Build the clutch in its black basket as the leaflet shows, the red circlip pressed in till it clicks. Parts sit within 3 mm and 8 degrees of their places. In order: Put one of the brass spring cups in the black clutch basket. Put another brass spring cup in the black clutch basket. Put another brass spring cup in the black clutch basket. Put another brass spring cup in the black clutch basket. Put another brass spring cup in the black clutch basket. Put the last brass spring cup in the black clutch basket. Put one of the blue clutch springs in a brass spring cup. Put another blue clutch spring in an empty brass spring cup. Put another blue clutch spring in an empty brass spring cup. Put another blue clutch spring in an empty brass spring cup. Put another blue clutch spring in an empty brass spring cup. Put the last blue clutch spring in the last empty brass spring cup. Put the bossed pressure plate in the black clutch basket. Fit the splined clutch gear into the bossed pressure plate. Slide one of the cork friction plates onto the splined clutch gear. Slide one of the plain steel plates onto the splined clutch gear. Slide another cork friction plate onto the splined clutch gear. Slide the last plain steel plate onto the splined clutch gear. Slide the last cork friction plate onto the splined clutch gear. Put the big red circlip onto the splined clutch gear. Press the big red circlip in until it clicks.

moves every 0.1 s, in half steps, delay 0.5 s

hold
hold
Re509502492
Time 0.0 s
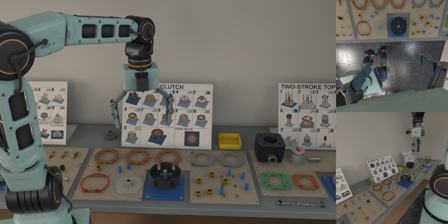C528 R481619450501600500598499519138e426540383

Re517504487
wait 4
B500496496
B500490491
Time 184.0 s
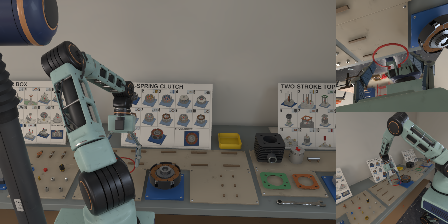C528 R458682486497586450600501494111e428571455

R554502499
R526506499
R507514500
R500518500
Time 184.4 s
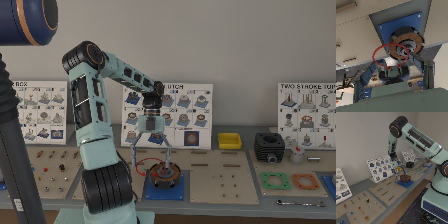C528 R488682484496586449600501494111e443573463

R500514500
hold
hold
hold
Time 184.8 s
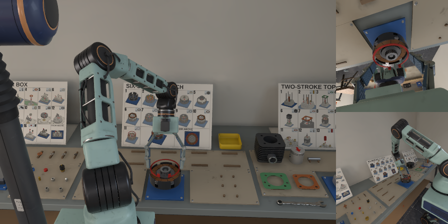C528 R496682484497586449600500495111e447574465

hold
hold
R500502500
R500504500
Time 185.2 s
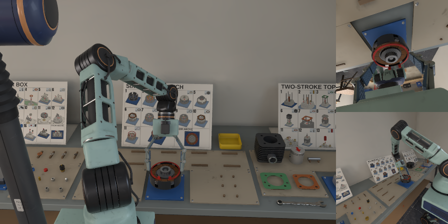C528 R496685483497586449600500495111e447576467

R500506500
R500508500
R500510500
R500508500
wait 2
R500502500500500500510
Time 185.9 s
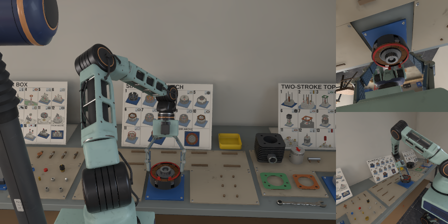C528 R496686484497586449600500495111e447576467

R500502500500500500508
hold
hold
R500498500
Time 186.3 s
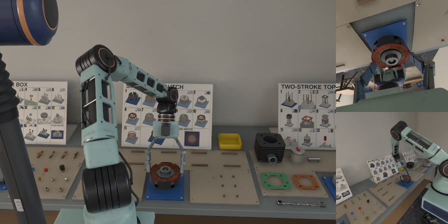C528 R496687483497586449600500495111e447577467

R500494500
R500492500
R500492500
R500494500
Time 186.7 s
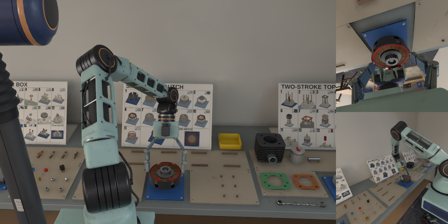C528 R496687483497586449600500495119e447577467

R500496500
hold
hold
hold
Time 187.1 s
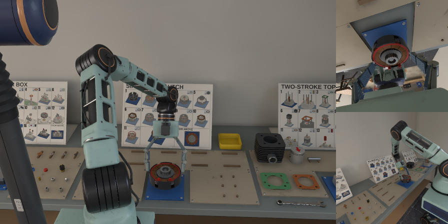C528 R496686483497586449600500495119e447576467

R500498500500500500477
hold
R499496502501500498500
R501494503
hold
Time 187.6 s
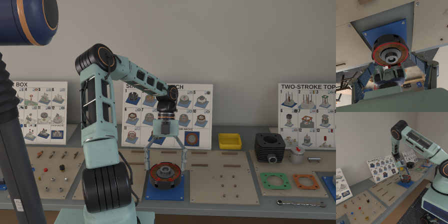C528 R496685483497586449600500495119e447576467

hold
R500502500
hold
hold
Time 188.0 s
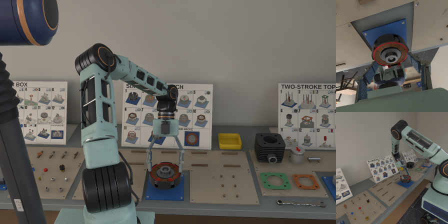C528 R496685484497586450600500495096e447575466

hold
R500502500
R500506500
R500510500
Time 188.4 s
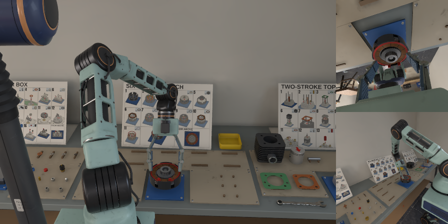C528 R496684484498586450600500495096e447575466

R500512500
R500514500
R498518499
R498522499
R498526499
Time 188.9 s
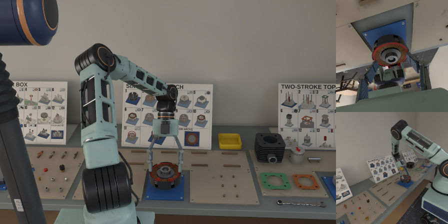C528 R496685484498586450600500495096e447576467

R500524500
hold
R500522500
hold
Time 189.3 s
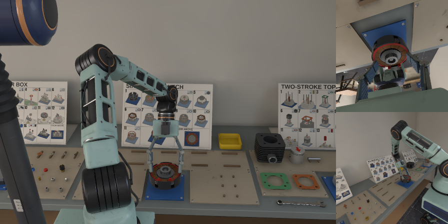C528 R496686484498586450600500495097e447576467

hold
R497514501
R497502501
R498468499e491482483
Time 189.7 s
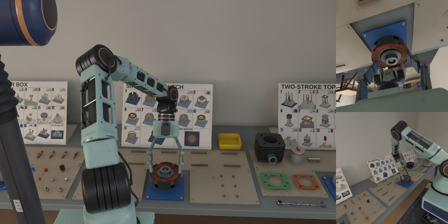C528 R496686484497586450600500495097e448577467

R499430497503500499500e491462467
R500396493509500501500e494434443
R498380487514500499500e498418420
R500402484517500498500e500424417
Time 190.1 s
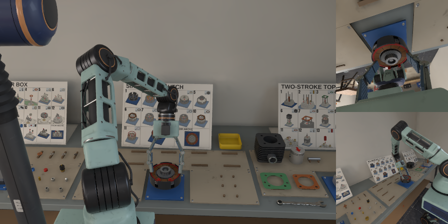C528 R496686484497586450600500495096e448577467

R500452488
R499492497502500501500
hold
hold
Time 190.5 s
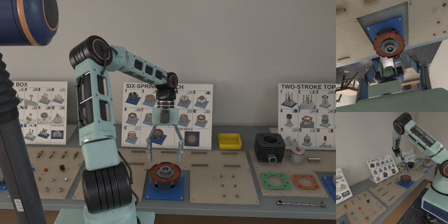C528 R496670483498589454600500495096e446568460

R500500500500500500500
R500500500
hold
hold
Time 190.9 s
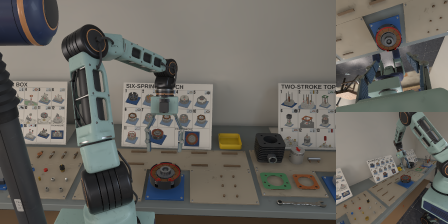C528 R496660481498592460600500495096e446558449

hold
hold
hold
hold
